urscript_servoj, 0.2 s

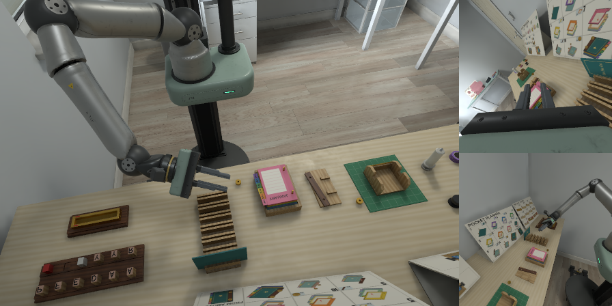R joints -123 -60 -132 110 -127 -45 -105, 557 43 161, 31 92 -25, 71 -40 -58, 20. Torso joints 531. Base. Camera 911 45 717, -62 4 -78, 15 99 -8
servoj([-2.1488, -1.0546, -2.3074, 1.9283, -2.2187, -0.7892, -1.8319])
rq_move(208)
set_torso([0.531])
set_base([0.000, 0.000, 0.0000])

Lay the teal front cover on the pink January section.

servoj([-2.2514, -1.0627, -2.3793, 1.6773, -2.4510, -0.9467, -1.7800])
set_torso([0.532])
set_base([0.000, 0.000, -0.0001])
